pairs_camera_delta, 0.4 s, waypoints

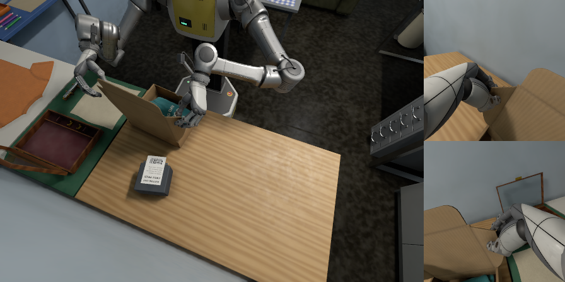R -416 -190 729, 52 78 35, -72 62 -31, 18, tips 16 34 134, 25 68 135, 6 68 135, -11 69 131. L -119 -72 675, -69 60 42, -47 -80 37, 0, tips 18 -44 133, 24 -59 135, 6 -61 135, -12 -65 132. Base. Camera 812, 1 -43 -90

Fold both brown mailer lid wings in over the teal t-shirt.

R: position x=+0 y=+0 z=+0 rotation rx=-0.1 ry=+0.0 rz=-0.2 grip=-2 thumb thumb_x=+0 thumb_y=+2 thumb_z=+0 index index_x=+0 index_y=-1 index_z=+0 middle middle_x=+0 middle_y=-2 middle_z=+0 ring ring_x=+0 ring_y=+0 ring_z=+0 | L: position x=+0 y=+0 z=+0 rotation rx=+0.1 ry=-0.1 rz=-0.1 thumb thumb_x=+0 thumb_y=-9 thumb_z=-3 index index_x=-1 index_y=+5 index_z=-3 middle middle_x=+0 middle_y=+3 middle_z=-2 ring ring_x=+0 ring_y=+3 ring_z=-1 | base forward=+0 left=+0 turn_left=+0.0
